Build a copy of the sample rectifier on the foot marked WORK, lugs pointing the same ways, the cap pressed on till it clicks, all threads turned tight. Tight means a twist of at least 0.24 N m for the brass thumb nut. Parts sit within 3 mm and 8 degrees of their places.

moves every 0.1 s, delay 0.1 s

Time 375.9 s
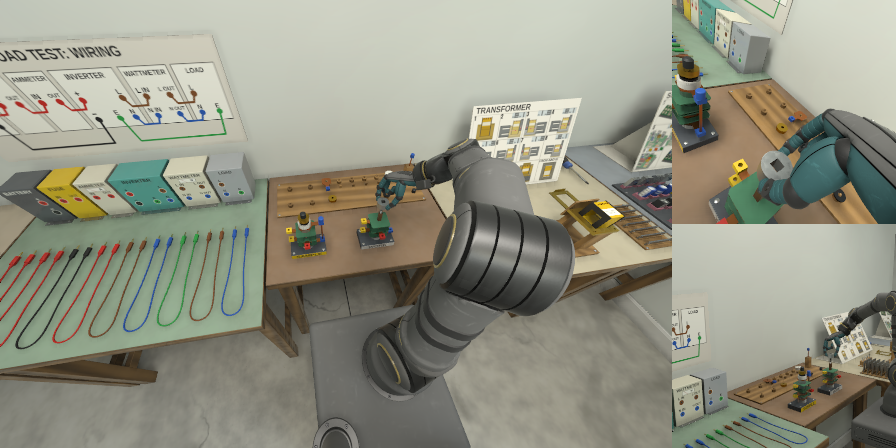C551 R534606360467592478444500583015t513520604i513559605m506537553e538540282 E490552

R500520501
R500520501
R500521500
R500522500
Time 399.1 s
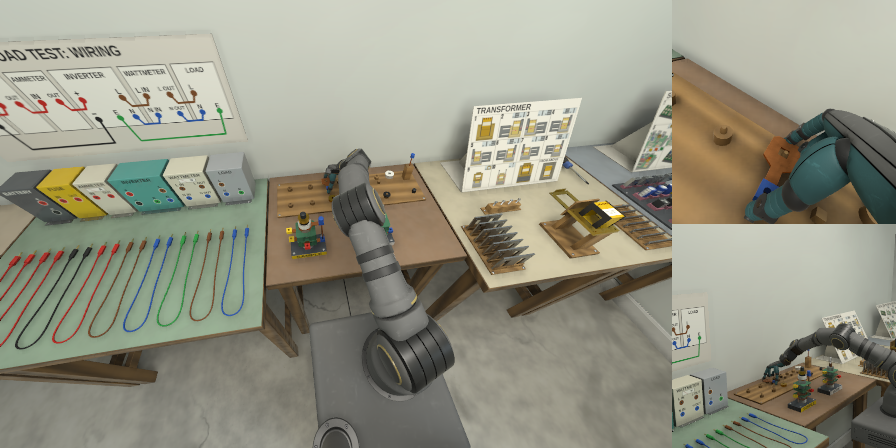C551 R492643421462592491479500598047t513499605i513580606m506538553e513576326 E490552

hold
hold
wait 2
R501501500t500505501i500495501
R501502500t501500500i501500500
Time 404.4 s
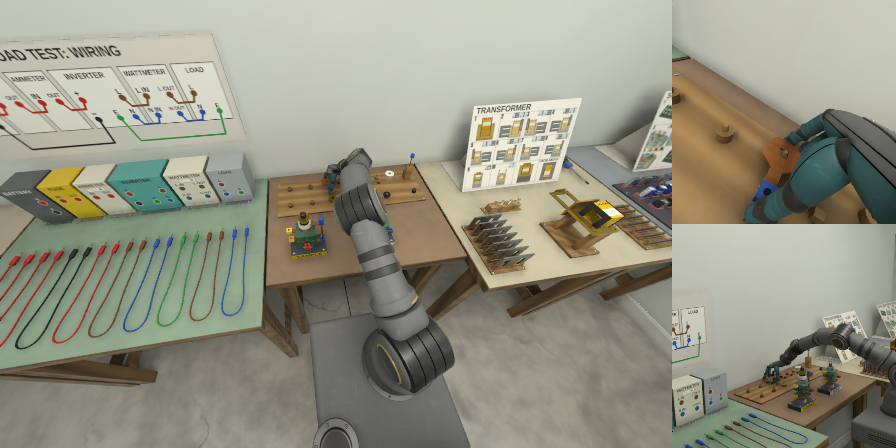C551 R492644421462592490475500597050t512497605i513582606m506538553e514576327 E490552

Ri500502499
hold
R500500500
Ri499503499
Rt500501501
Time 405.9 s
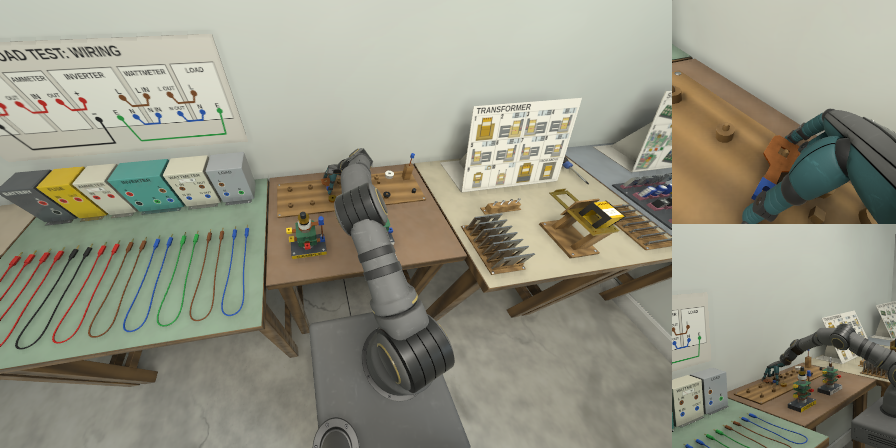C551 R493644421462592490474500596052t513496605i513584605m506538553e514576327 E490552

Rt500501500i500501500m500499509
Rt500505501i500494501m500499508
Rt500510502i500488503m500500504
Rt499512502i500486503m500500497
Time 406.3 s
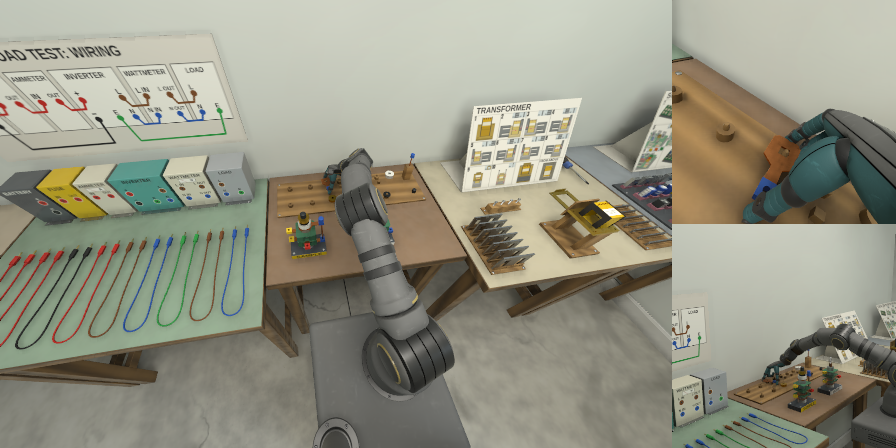C551 R493644421462592489474500596049t513498606i513582606m506537560e514576327 E490552

Rt499512501m500500497
Rm500500497
Rt500512501m500500497
hold
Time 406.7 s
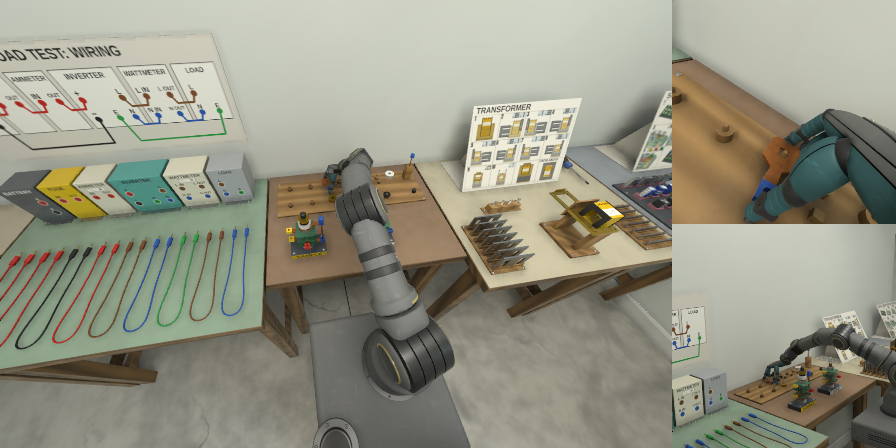C551 R493643421462592490474500596047t512499605i513581606m506537556e514576327 E490552

hold
Rm500501498
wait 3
R501499500
R501498500
hold
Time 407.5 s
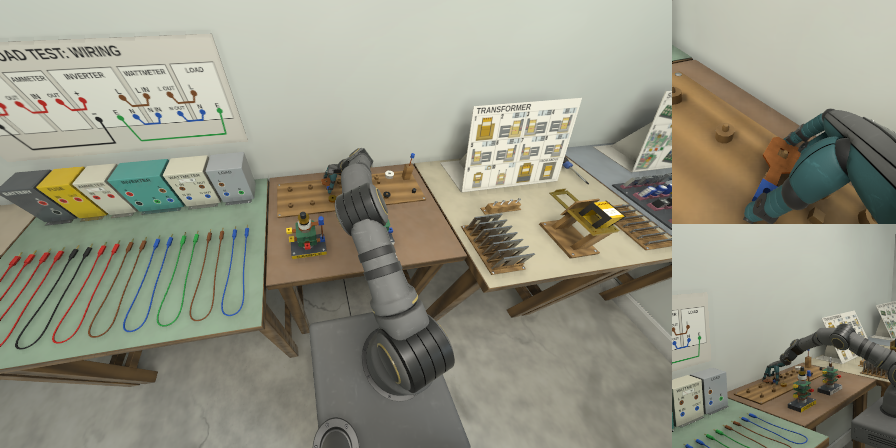C551 R493643421462592490474500596047t513499605i513580606m506538553e514576327 E490552

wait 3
Rt501512501m500500499
hold
hold
R500501500t500506501i500495501
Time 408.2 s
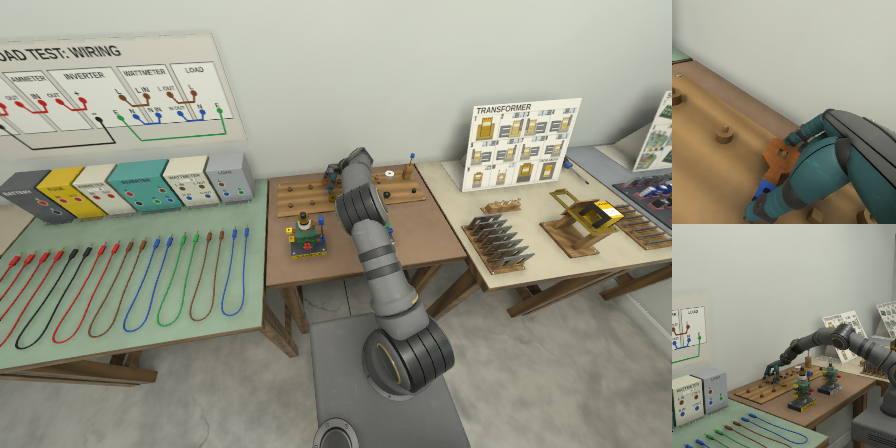C551 R493643421462592490474500596047t513499605i513580606m506538552e514576327 E490552

R500503500t499500500i500501500m500500501
Rt500499500
Rt500499500i500501500
Rt500499500i500501500
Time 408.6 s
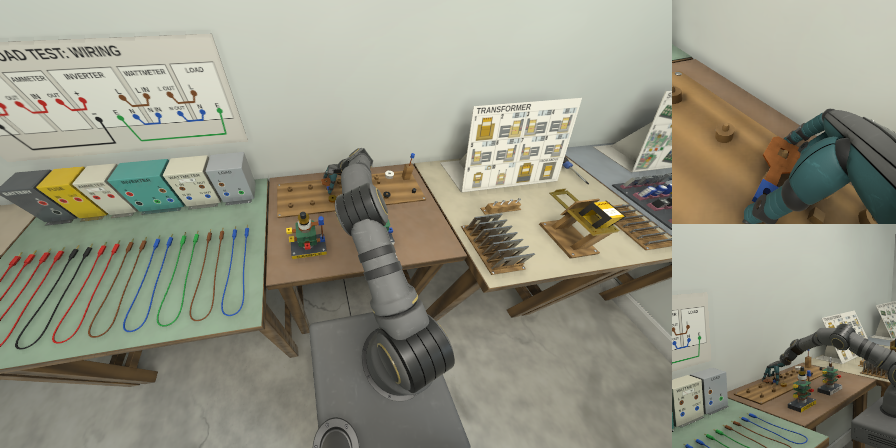C551 R493644421462592490474500596050t513496605i513582606m506538553e514576327 E490552

hold
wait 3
R501500500500499500500
R501500500500497500500t500501500
Rt500502500i500499500
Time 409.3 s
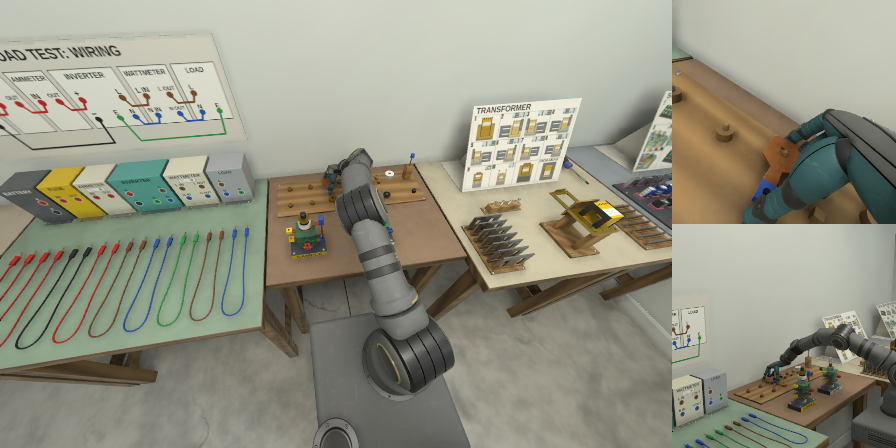C551 R493644421462592489473500596052t513496605i513583606m506538553e514577327 E490552

hold
hold
hold
Ri500503499m500499502
Rt500506501i500499500m500499508
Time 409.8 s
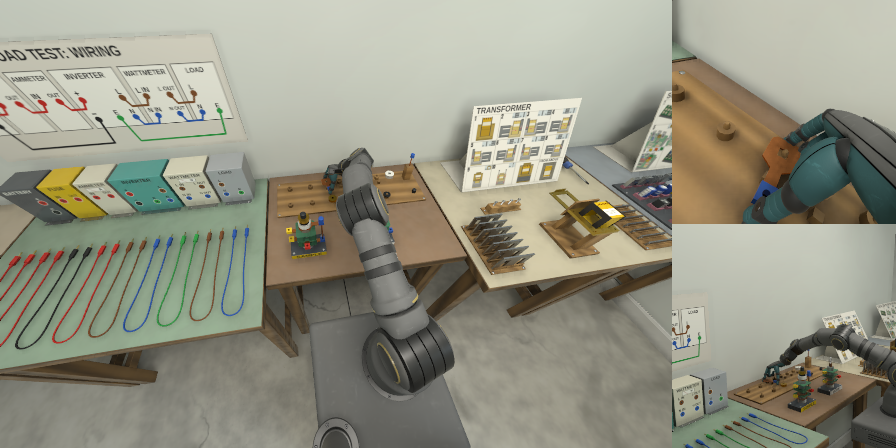C551 R493644421462592489471500596051t513495604i513581606m506537554e515577328 E490552

Rt500512502i500494501m500499506
Rt501516502i500489502m500500501
hold
hold
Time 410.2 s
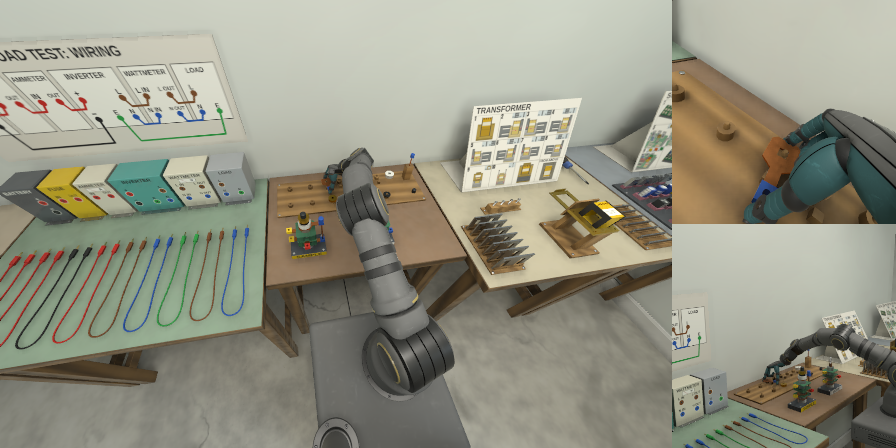C551 R493644421462592489471500596048t513498605i513580607m506537558e515577328 E490552

Rm500500497
hold
hold
Rt500513501m500500498
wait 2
Ri500490501m500501499
R500499500
R500497500
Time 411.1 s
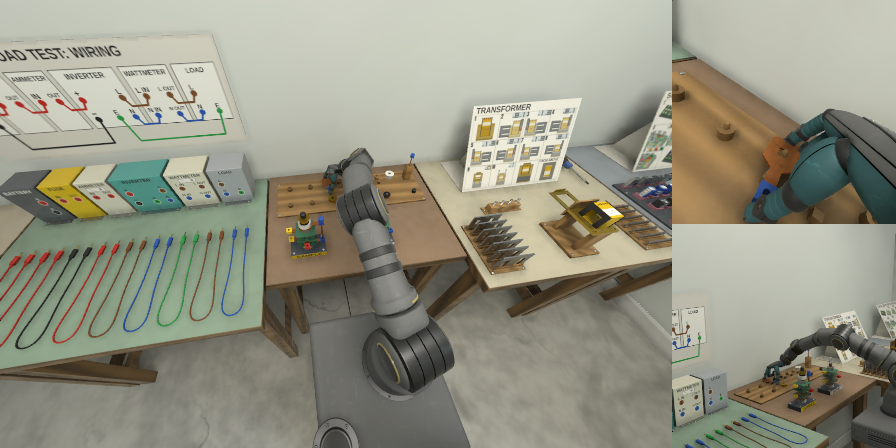C551 R493644421462592489471500596047t513499605i513580607m506537553e515577328 E490552

hold
hold
R501498500
hold
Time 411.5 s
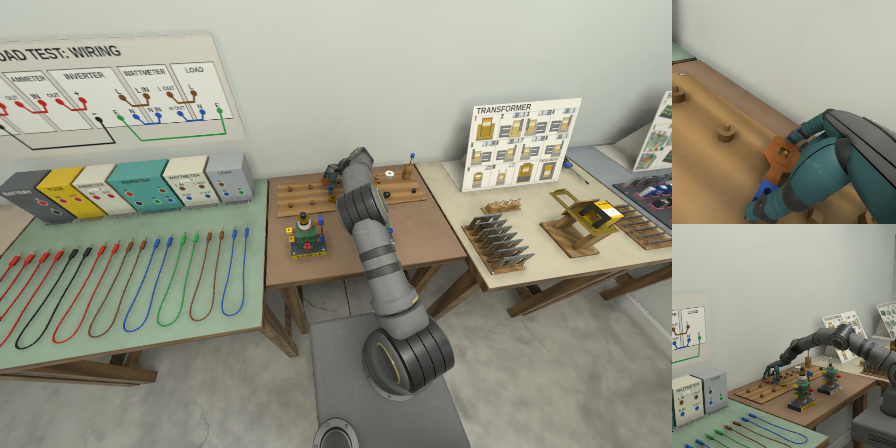C551 R493643421462592488471500596046t513499605i513579606m506538553e515577328 E490552

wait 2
R501495500
R501490499
R504482497500497500500
R508475493500494500500
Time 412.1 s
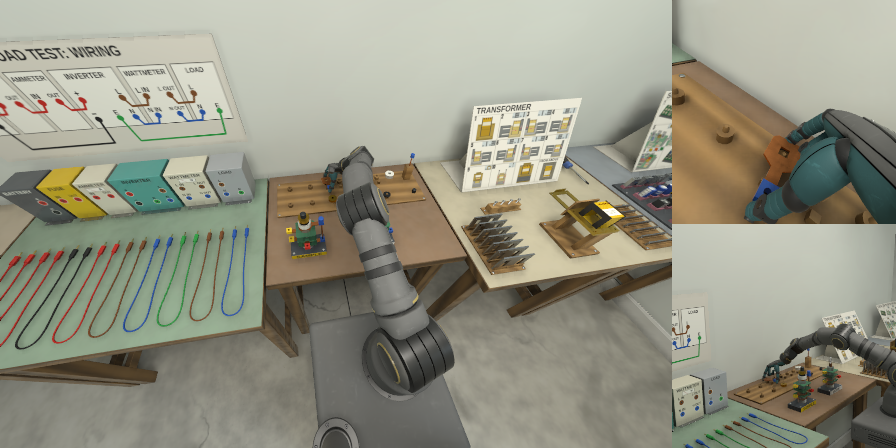C551 R493641421462592488471500596046t513499605i513580606m506538553e515575327 E490552

R515470487500488500500e507487494
R520470480500484500500
R525471474500480500500
R527473471500478500500
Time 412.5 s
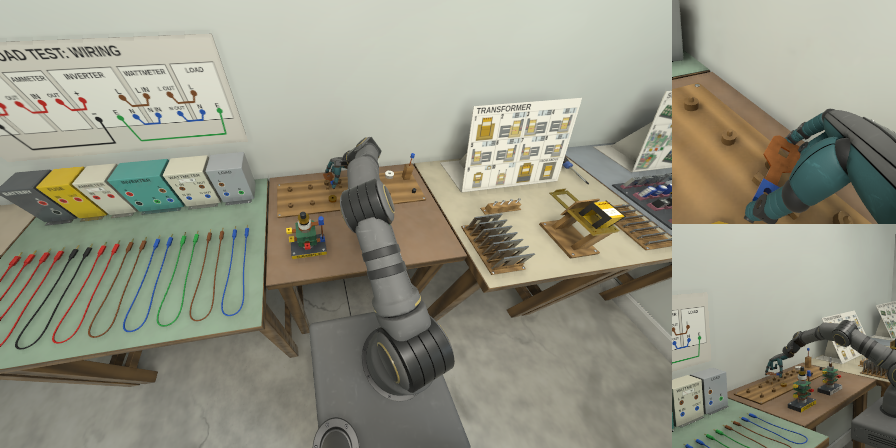C551 R497632416464592484459500591046t513499605i513580606m506538553e518571325 E490552

R529475468500476500500
R529476467500475500500
R530477465500475500500
R529477465499476500500
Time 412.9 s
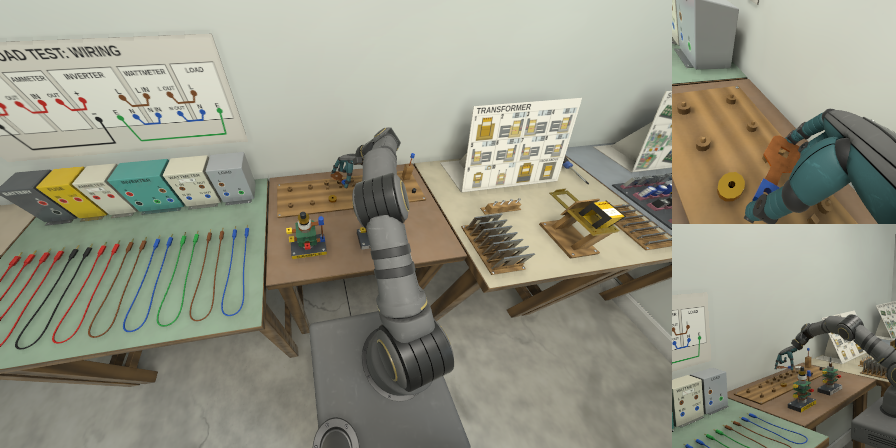C551 R507624405470592476436500577046t513499605i513580606m506538553e524566323 E490552

R529477463499476500500
R528477463499476500500
R529478462499476500500
R528478461499475500500
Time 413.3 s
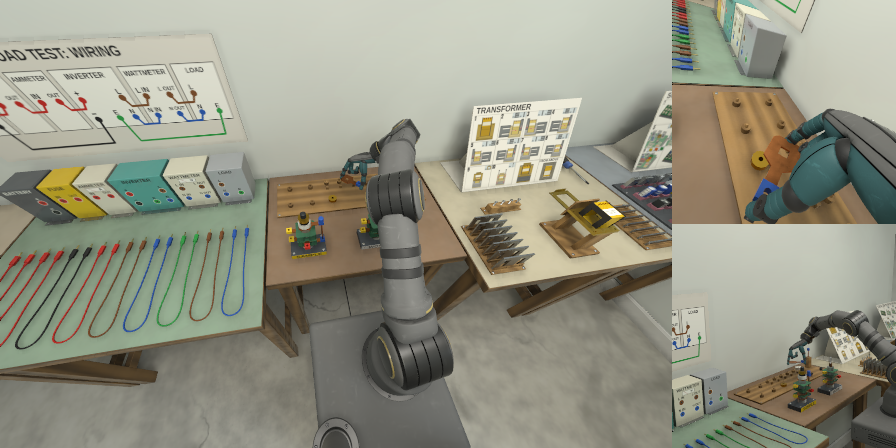C551 R517617393478592468418500557046t513499605i513580606m506538553e529562321 E490552

R528479460499475500500
R527479459500476500500e506489491
R527480459500476500500e504490490
R526480459500476500500e503490490
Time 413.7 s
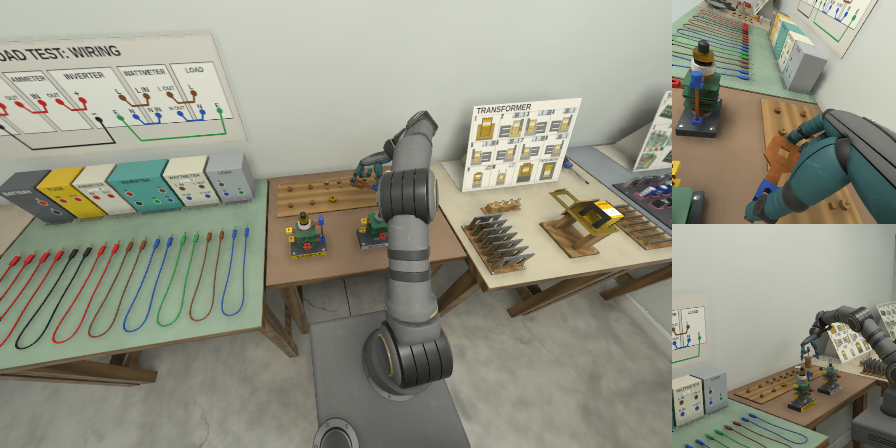C551 R526610380487592464406500533046t513499605i513580606m506538553e531558318 E490552

R525483460499476500500e504490490
R523485462499476500500
R519490466499478500500
R515495472499480500500
